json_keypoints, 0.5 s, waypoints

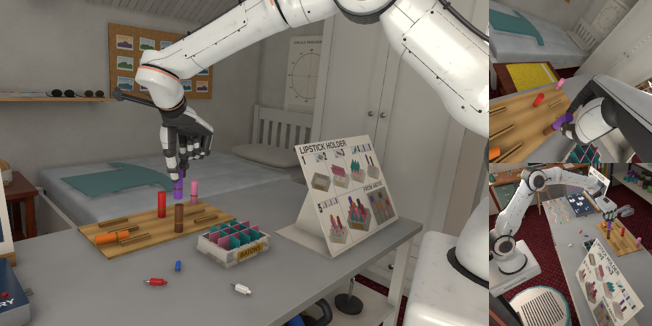R 765 -46 177, 2 -4 -100, 25 -97 4, 8, tips 21 45 176, 22 85 178, 9 63 94, -14 58 84, -31 58 76. Base. Camera 182 628 432, 49 -84 -24, -86 -51 7
{"arm": {"points": [763.1, -41.2, 296.4, 762.0, -32.3, 175.9, 769.0, -59.5, 177.1], "thumb": [21.5, 44.5, 176.2], "index": [22.3, 85.3, 177.7], "middle": [9.3, 62.6, 93.9], "ring": [-13.9, 58.3, 83.6], "little": [-30.8, 58.2, 75.6]}, "base": [0.0, 0.0, 0.000]}

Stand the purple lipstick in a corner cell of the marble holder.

{"arm": {"points": [649.0, -23.2, 286.4, 647.3, -18.2, 166.1, 652.1, -37.6, 166.9], "thumb": [22.7, 55.1, 174.3], "index": [23.5, 76.2, 175.8], "middle": [9.3, 63.9, 89.8], "ring": [-14.4, 60.5, 79.8], "little": [-30.1, 59.7, 72.9]}, "base": [-0.2, 0.2, 0.000]}
